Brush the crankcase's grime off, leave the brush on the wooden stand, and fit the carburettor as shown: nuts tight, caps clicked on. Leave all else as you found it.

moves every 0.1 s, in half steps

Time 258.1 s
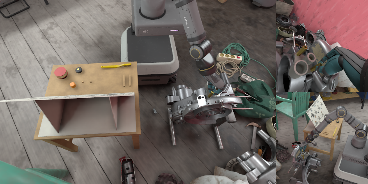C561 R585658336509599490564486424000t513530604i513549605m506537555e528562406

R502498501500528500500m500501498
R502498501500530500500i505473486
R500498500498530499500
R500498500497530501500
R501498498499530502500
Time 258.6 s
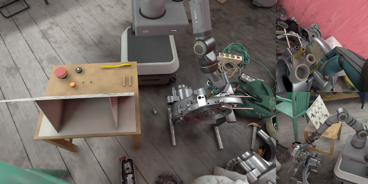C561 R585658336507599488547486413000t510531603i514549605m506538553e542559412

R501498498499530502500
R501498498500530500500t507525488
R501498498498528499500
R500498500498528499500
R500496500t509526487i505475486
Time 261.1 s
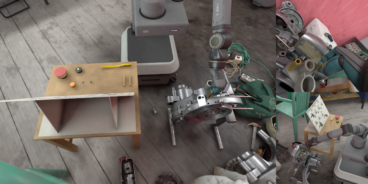C561 R586658336499599486499486401000t507531603i514547605m506538553e572569431

R498498499501522498500
R500498500498524499500
R498498499498524499500t518528485
R500498500498522499500
R500498500500516500500
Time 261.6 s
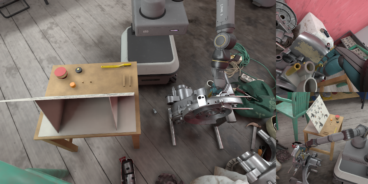C561 R585658335498599486485486402000t508530603i514547605m506538553e577575435

R500498500500510500500
hold
hold
hold
R497498501500508500500
R497498501500514500500
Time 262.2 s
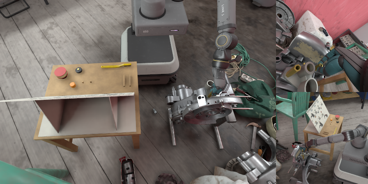C561 R586658335497599486482486403000t508530603i514547605m506538553e579577436

R498498499500520500500
R498496499500522500500
R500498500500522500500
R499498502500522500500
hold
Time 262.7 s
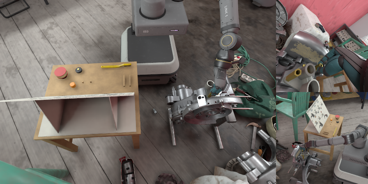C561 R585658335496599487469486406000t508530603i514548605m506538553e581582437

hold
hold
hold
hold
R497498501500510500500
R497496501498516499500
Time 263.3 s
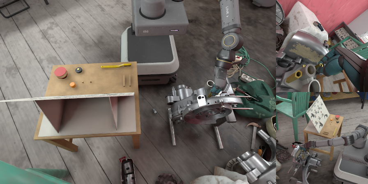C561 R586658335495599487465486407000t508531603i514548605m506538553e582583438

R497498501500522500500
R499498502500522500500
hold
R499498502500510500500
hold
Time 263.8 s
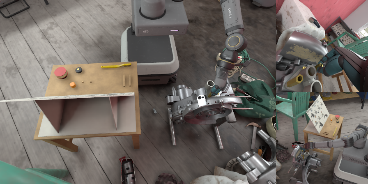C561 R586658335494599488455486412000t508531603i514548605m506538553e583587438

hold
hold
R497498501500492500500t513522491i503482492
R497498501500482500500t506508498i501494498
R497498501500468500500t500499500i499501500
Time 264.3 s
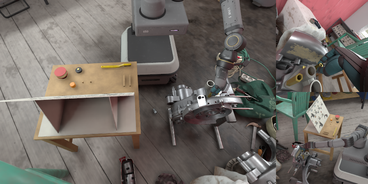C561 R585658335494599487460486410000t508530604i515548605m506538553e583586438

R497498501500458500500t500499500i499501500
R496498500500448500500t500498500i499502500
R495500502501440498500t501498500i500502500
R495500502501432498500t501494500i499505500m500500501
R497500501501426498500t503495501i499506500m500500502
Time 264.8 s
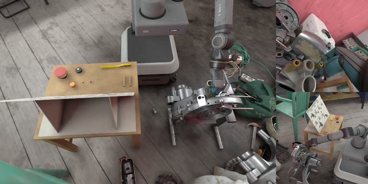C561 R584659336499599487495487401007t508525604i513553605m506538553e575573433

R499496502498424499500t504496501i499504500m500499506
R502492501498422499500i500501500m500499504
R504490500499420497500t503500500m500500504
R504490497499420497500i500499500
R504488497500420496500
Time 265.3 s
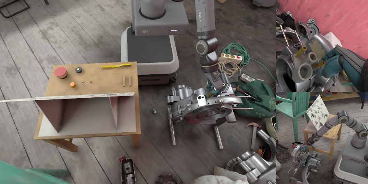C561 R585660337504599489546489412011t512523604i513556605m506537559e548560414

R502488496500420496500m499500502
R501486494498422495500
R496480489496424494500e288624432
R493478483496426494500m500500502e316652450
R489478481496430494500
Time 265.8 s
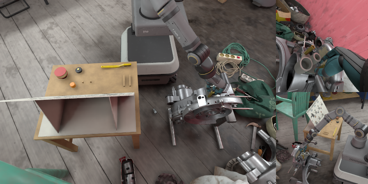C561 R586659337510599493584488447010t513523604i513556605m505537561e511575399

R486482482498436495500m500500502
R487490490500444496500
R491496496500460496500
hold
hold
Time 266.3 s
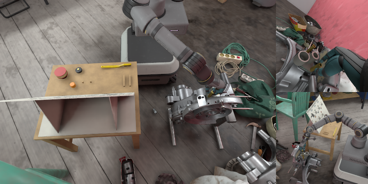C561 R585658335513599496595486474010t513523604i513555605m505537562e500595396

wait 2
R500500500
Rt500502500i500497500
R500500500502498501500t500504500i500495500
R500500500500494500500t500504500i500495500
Rt500504500i501495500
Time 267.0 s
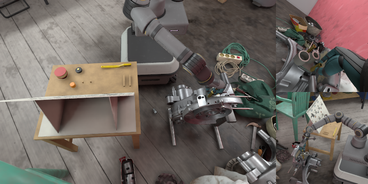C561 R585658336514599497596486476005t513526604i513552606m505537562e501596396

Rt500504500i501494500
Rt500504500i500499500
Rt500504499i500494498
Rt501512495i502486494m500500498
Rt502520491i504479490m500500497
R500498500500502500500t503524489i505475487
R499498502500510500500t503525488i506474486m500500497
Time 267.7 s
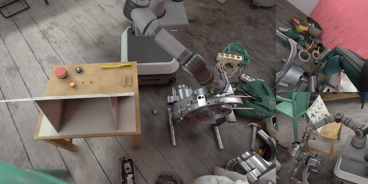C561 R585658335514599497596486477000t513530604i513548605m505537560e501596396

R499498502500520500500t503525488
R499498502500528500500i506473486m500500497
R499498502500530500500t503525488i506473485
R499498502500532500500m500500497
R501498503500532500500
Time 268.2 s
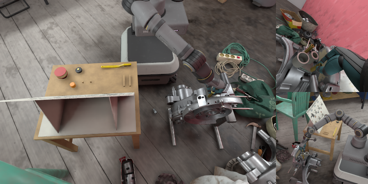C561 R585658336513599494591486462000t512530604i513548605m505537556e501589397

R501498503500534500500
R502498501500534500500m500500498
R500498500500534500500
R500498500500534500500
R500498500500532500500t508526488i505475486m500501499
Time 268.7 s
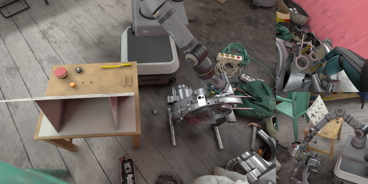C561 R585658336511599492580486442000t509530603i514547605m505537554e509576399

R500498500500532500500
R498496499
R498496499498514499500t511526487
hold
hold
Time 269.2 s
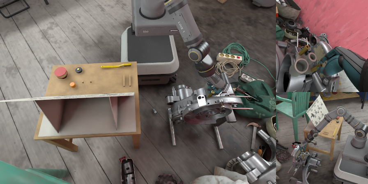C561 R585658336510599490571486431000t508530603i514547605m505538553e519567403

hold
hold
R500498500502506501500
R500498500502512501500t512526487
R499498502500518500500
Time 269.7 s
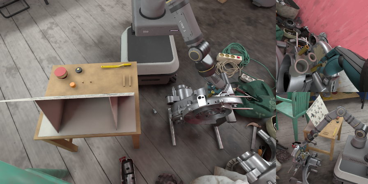C561 R585658336510599490570486430000t508530603i515547605m505538553e521566403

R500498500500520500500
R500498500500522500500
R500498500500522500500t514526487
R500498500500522500500
R500496500500520500500
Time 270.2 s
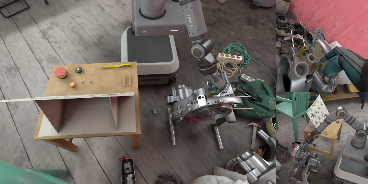C561 R585658336508599489559486421000t507531603i515547605m505538553e532561408

R500496500498516499500
Rt516526487i504476487
hold
Rt517527486
hold
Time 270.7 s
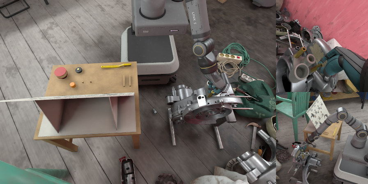C561 R585658336508599488554486417000t507531603i515547605m505538553e538560410

hold
Rt518527486
hold
hold
R497494501
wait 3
R499496502502508501500
R500496500502516501500
R500496500500524500500
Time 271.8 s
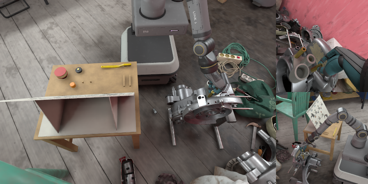C561 R585658336508599488553486416000t507530603i514547605m505538553e539560411

R500494500500526500500
hold
hold
hold
Rt500522489i505476487
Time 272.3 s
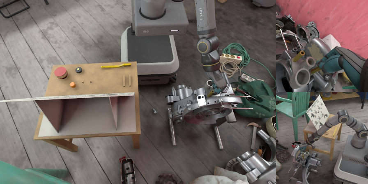C561 R587657336506599488543486411000t524547597i515541603m505538553e547559415

Rt492508497i504480489
Rt492503500i504481489
R490498502t493501500i504483490
R492488503t491496503i502488494m500500499
R495476502t491493504i502492496
